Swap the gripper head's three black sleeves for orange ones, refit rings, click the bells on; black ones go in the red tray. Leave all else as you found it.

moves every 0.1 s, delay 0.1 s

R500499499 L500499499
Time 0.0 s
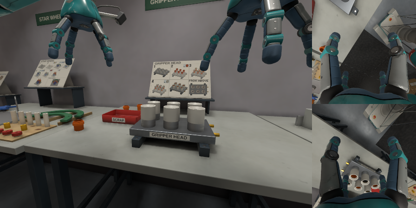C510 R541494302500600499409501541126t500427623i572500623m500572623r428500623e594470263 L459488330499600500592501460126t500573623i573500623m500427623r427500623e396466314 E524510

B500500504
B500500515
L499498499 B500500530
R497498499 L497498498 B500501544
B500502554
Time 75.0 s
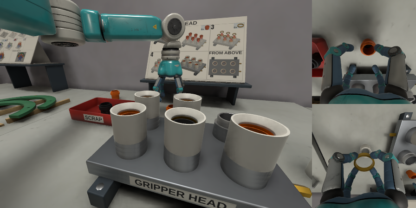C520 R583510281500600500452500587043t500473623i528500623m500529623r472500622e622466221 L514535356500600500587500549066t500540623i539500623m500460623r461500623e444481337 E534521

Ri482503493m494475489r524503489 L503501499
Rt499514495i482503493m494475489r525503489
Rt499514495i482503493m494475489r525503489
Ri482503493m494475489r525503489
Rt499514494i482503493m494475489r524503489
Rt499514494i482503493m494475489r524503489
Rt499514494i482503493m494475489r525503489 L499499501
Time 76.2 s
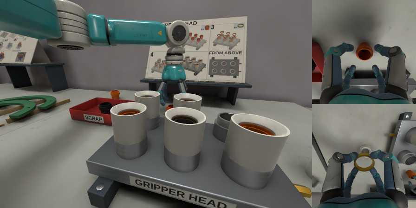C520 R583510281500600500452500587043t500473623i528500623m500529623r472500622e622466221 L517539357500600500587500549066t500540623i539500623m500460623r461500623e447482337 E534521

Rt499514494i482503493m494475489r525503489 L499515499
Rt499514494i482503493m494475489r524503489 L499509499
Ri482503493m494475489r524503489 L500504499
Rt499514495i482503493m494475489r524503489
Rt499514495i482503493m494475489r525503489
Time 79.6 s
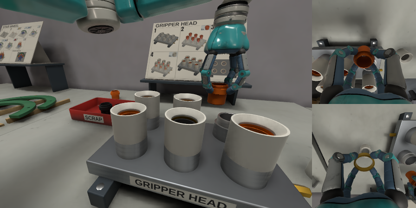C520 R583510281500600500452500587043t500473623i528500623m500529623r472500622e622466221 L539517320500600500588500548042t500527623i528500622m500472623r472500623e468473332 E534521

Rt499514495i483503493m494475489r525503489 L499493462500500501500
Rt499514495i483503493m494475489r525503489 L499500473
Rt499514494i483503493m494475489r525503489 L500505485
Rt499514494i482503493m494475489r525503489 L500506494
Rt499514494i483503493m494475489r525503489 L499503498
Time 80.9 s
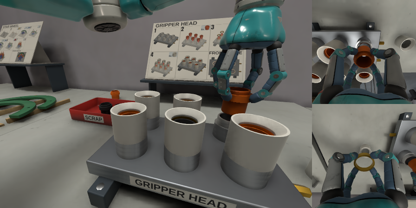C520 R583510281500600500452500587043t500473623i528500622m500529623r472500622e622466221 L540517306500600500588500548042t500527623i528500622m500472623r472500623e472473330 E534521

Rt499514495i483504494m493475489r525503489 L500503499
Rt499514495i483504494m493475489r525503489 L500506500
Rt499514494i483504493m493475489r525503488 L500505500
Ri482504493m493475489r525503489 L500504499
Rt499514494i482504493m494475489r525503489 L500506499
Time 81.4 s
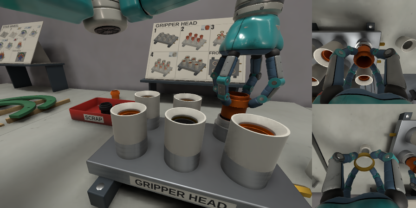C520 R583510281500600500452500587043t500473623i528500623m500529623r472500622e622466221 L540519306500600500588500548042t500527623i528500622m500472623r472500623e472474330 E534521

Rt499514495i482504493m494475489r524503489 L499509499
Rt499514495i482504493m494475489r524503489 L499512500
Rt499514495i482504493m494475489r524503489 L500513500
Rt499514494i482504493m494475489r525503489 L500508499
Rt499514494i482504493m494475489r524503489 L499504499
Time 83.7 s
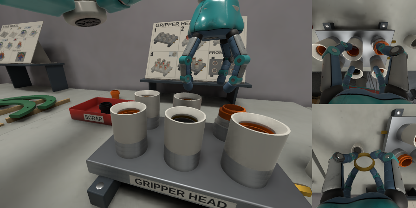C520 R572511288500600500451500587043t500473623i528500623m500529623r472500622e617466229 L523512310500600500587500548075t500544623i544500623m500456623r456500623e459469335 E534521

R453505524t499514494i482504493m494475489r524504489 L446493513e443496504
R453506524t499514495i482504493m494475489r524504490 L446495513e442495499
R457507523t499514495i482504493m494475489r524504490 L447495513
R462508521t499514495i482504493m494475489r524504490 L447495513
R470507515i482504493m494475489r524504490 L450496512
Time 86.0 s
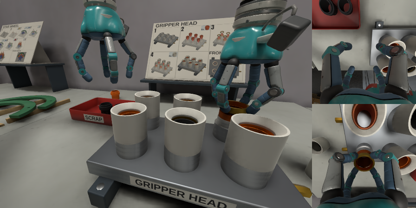C520 R540522305500600500451500587043t500473623i528500622m500529623r472500622e589471252 L474511323500600500587500549075t500544623i544500623m500456623r456500623e402462327 E534521

Rt499514495i482504493m494475489r524504490
Rt499514495i482504493m494475489r524504490
Rt499514495i482504493m494475489r524504490
Rt499514494i482504493m494475489r524504489
Rt499514494i482504493m494475489r524504489
Rt499514494i482504493m494475489r524504489
Rt499514495i482504493m494475489r524504490
Rt500507498i491502497m497487496r513502496
Rt500499500i499500500m500499500r501500500
R500495500t500499500i501500500m500501500r499500500
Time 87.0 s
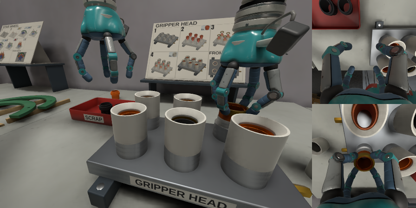C520 R540523305500600500451500587043t500473623i528500622m500529623r471500623e590472252 L474511323500600500587500549075t500544623i544500623m500456623r456500623e402462327 E534521

R500492499t500497500i503500500m500502500r498500500
R500488499t500497500i504500500m500503500r497500500
R499485499t500491500i508500500m500507500r492500500
R505485498t500486500i513500500m500513500r487500500
R516486494m500511500e514492492
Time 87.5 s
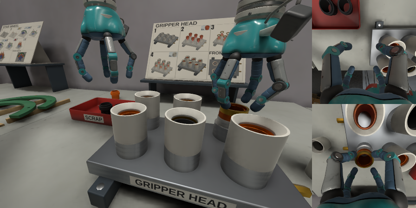C520 R541519305500600500451500587053t500468623i533500623m500534623r467500623e589470252 L474511323500600500587500549075t500544623i544500623m500456623r456500623e402462327 E534521

R528493489i508500500e524494486
R539503486
R545511484r498500500
R546515484
R545517484
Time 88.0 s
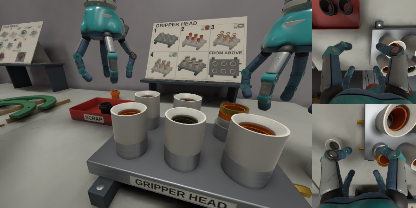C520 R557519299500600500452500587075t500456623i544500623m500544623r456500623e603469243 L474511323500600500587500549075t500544623i544500623m500456623r456500623e402462327 E534521

R544520484
R539521486
R533522488
R523519492
R511514495
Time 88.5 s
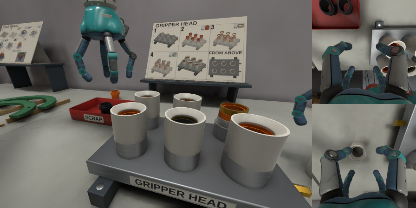C520 R580531291500600500451500587075t500456623i544500623m500544623r456500623e617477229 L474511323500600500587500549075t500544623i544500623m500456623r456500623e402462327 E534521

R504508498
R501503499
hold
hold
hold
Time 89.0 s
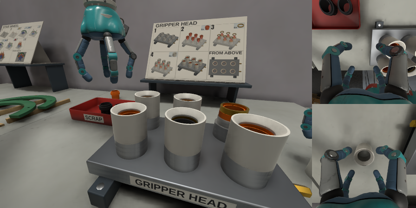C520 R583536290500600500451500587075t500456623i544500623m500544623r456500623e619479227 L474511323500600500587500549075t500544623i544500623m500456623r456500623e402462327 E534521

R499506500
R500515501e499505501
R500521501
R500522500
R500517499
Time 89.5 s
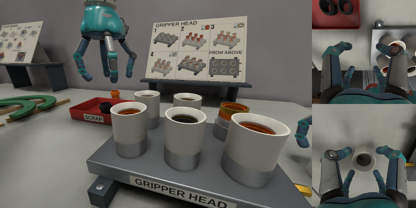C520 R583543291500600500451500587075t500456623i544500623m500544623r456500623e618481228 L474510323500600500587500548075t500544623i544500623m500456623r456500623e402462327 E534521

R499510499
hold
R500500499
hold
hold
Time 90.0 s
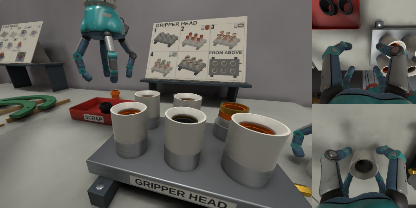C520 R583548290500600500451500587075t500456623i544500623m500544623r456500623e618485228 L474510323500600500587500549075t500544623i544500623m500456623r456500623e402462327 E534521

hold
Rt500508500i492500500m500492500r508500500
Rt500512500i488500500m500488500r512500500
Rt500512500i488500500m500488500r512500500
Rt500512500i488500500m500488500r512500500
Rt500503500i497500500m500497500r503500500
Rt500506498i491500497m500489497r510500497
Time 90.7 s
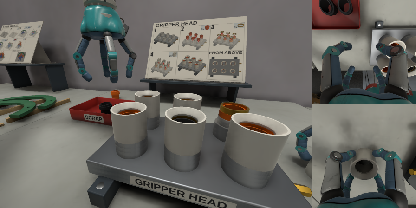C520 R583548290500600500451500587054t500467624i534500624m500535624r466500624e618485228 L474510323500600500587500549075t500544623i544500623m500456623r456500623e402462327 E534521

Rt500513495i481500493m500480492r520500493
Rt500518493i475500490m500474489r525500490
R499497500i476500491m500475490
R499496500t500516494
R499494499
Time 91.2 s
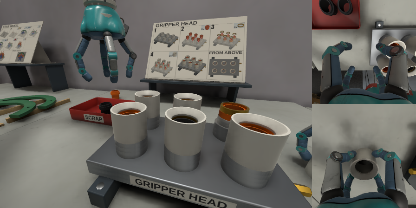C520 R583548291500600500451500587052t500468623i533500622m500533623r467500623e618485228 L474510323500600500587500549075t500544623i544500623m500456623r456500623e402462327 E534521

R500491499
R499484500
R496474500
R489464503
R480458506
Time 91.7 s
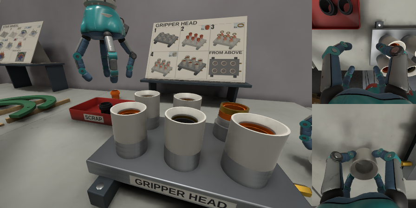C520 R582539291500600500451500587052t500468623i533500622m500533623r467500623e618481228 L474510323499600500587500549075t500544623i544500623m500456623r456500623e402462327 E534521

R471457508
R465461510
R461465512
R459468513e472480526
R457471513e470481524
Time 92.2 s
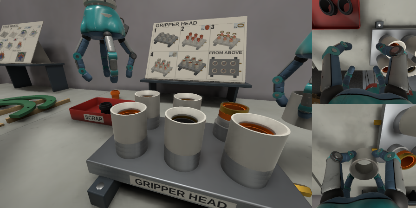C520 R564519297500600500451500587052t500468623i533500622m500533623r467500623e609471238 L474510323499600500587500549075t500544623i544500623m500456623r456500623e402462327 E534521

R455474514e466485524
R457482513e466490522
R461492512e469495518
R472501509e476498513
R486508504
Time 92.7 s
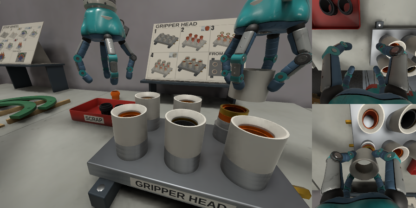C520 R542511304500600500451500587052t500468623i533500622m500533623r467500623e592465250 L474511323499600500587500549075t500544623i544500623m500456623r456500623e402463327 E534521

R495507501
L500497499
R500499499
hold
hold
hold
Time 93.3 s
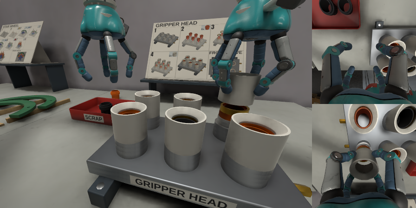C520 R540513305500600500452500587052t500468623i533500622m500533623r467500623e589465252 L474510323500600500587500549075t500544623i544500623m500456623r456500623e402462327 E534521

R499498499
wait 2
R501502499
R501506499
R501506499
R500504499
R500504499
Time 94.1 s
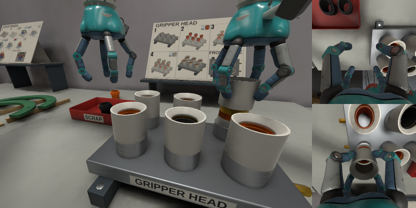C520 R540516305500600500451500587052t500468623i533500622m500533623r467500623e589466252 L474510323500600500587500549075t500544623i544500623m500456623r456500623e402462327 E534521

R499505499
R499507500
R499510499
R499510499
R499509499
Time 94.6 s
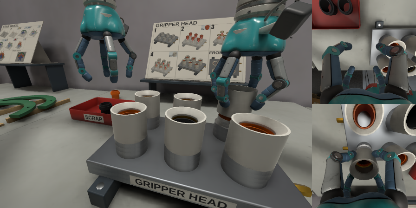C520 R540520305500600500451500587052t500468623i533500622m500533623r467500623e589469252 L474510323500600500587500549075t500544623i544500623m500456623r456500623e402462327 E534521

R500509499
R500508499
R499506500
R499505500
hold
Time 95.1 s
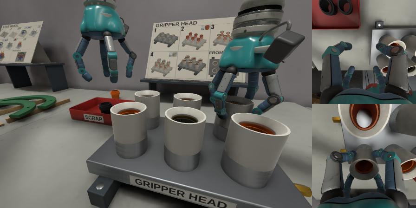C520 R540525305500600500451500587052t500468623i533500622m500533623r467500623e589472252 L474510323500600500587500549075t500544623i544500623m500456623r456500623e402462327 E534521

R500503499
hold
hold
R500501499
R500499499
R500497499
hold
R499497499
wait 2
R500498499t500508498i488500497m500487497r512500497
Rt500501500i499500500m500499500r501500500 L500498498
R499496499t500498500i501500500m500501500r499500500 L504499495
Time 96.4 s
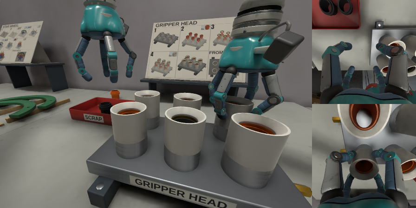C520 R540525305500600500451500587052t500468623i533500622m500533623r467500623e589472252 L474510323500600500587500549075t500544623i544500623m500456623r456500623e402462327 E534521

R499493499t500497500i502500500m500502500r498500500 L509499491
R500488500t500496500i503500500m500503500r497500500 L518500484
R500483499t500492500i508500500m500508500r493500500 L526500476
R500477499t500491500i509500500m500508500r491500500 L532500471
R501473499i508500500m500507500 L535500469e549503515
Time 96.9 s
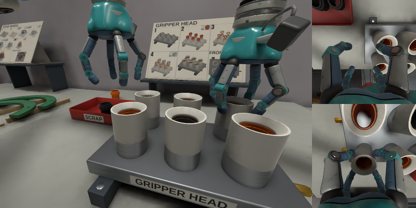C520 R540521305500600500451500587062t500462623i537500623m500538623r463500623e590470252 L482511316500600500587500548075t500544623i544500623m500456623r456500623e412464332 E534521

R510475496r496500500 L535501468
R521480492 L535501468
R530484488e524490485 L536502468
R535489487 L534503469
R533493488 L530506473
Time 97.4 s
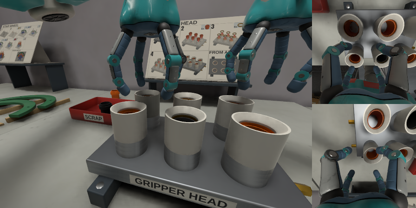C520 R549510302500600500452500587075t500456623i544500623m500544623r456500623e596464248 L502512299499600501587500548075t500544623i544500623m500456623r456500623e441466337 E534521

R527498489 L524510479499500499500
R517501493 L513516488
R508503497 L503520496
R502501499 L499517499
L499513499
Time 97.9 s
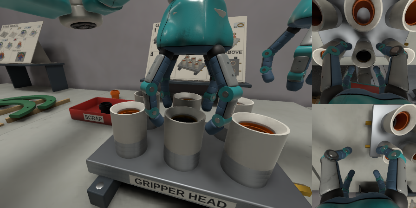C520 R561510298500600500452500587075t500456623i544500623m500544623r456500623e605464241 L512520290500600500587500549075t500544623i544500623m500456623r456500623e456471336 E534521

L499509499
L499504500
R499499499 L499501500
hold
hold
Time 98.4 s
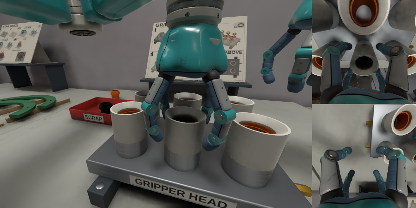C520 R561510298500600500451500587075t500456623i544500623m500544623r456500623e605465241 L512525290500600500588500548075t500544623i544500623m500456623r456500623e456474336 E534521

hold
Rt500501500i498500500m500498500r502500500 Lt500492500i492500500m500508500r508500500
Rt500506499i491500499m500491499r509500499 Lt500488500i488500500m500512500r512500500
Rt500503500i497500500m500497500r503500500 Lt500488500i488500500m500512500r512500500
Rt500505500i493500500m500493499r507500499 Lt500488500i488500500m500512500r512500500
Rt500512498i484500497m500484497r516500497 Lt500497500i497500500m500503500r504500500
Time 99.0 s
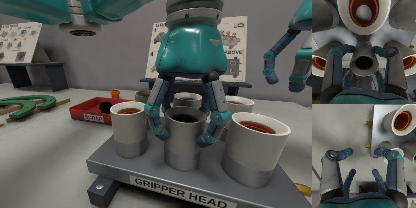C520 R561510298500600500452500587067t500459623i539500622m500540623r461500623e605465241 L512525290500600500588500548055t500534623i534500623m500465623r465500623e456474336 E534521

Rt500501500i500500501m500500501r499500500 Lt500494498i491500498m500511497r511500497
Ri504500501m500504501 Lt500488495i482500493m500521492r521500492
Lt500483493i476500490m500526489r526500489
Rt500497501 Lt500484494i477500491m500525490
hold
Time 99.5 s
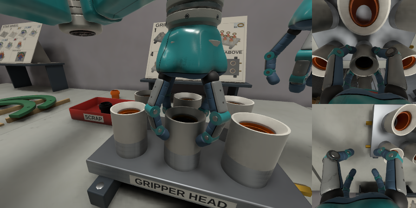C520 R561510298500600500452500587064t500461623i538500623m500538623r461500623e605465241 L512525290500600500588500548052t500532622i531500623m500466623r466500623e456474336 E534521

L500496499i478500492
L500494499
L499489499
L499482499
L499478499
L500473499
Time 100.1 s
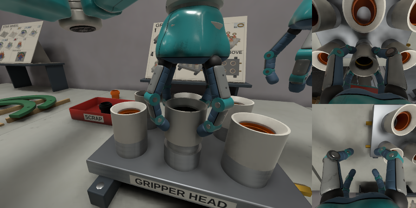C520 R561510298500600500452500587065t500460623i539500623m500539623r460500623e605465241 L512520290500600500588500548052t500532622i532500623m500466623r466500623e456472336 E534521

L498470506
L496468518
R496498499 L494474533
R491499498 L492484545
R481499496 L491494551
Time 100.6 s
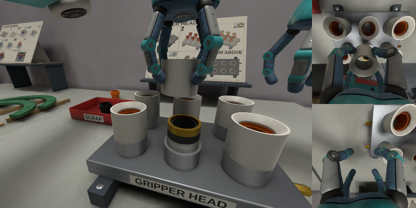C520 R560510298500600500452500587065t500460623i539500623m500539623r460500623e605465241 L510506301500600500587500549052t500532622i531500623m500466623r466500623e450464336 E534521

R469500494 L491499553
R460500493 L491502553
R455500492 L491504553
R453501491 L491505553
R453502491 L491505553
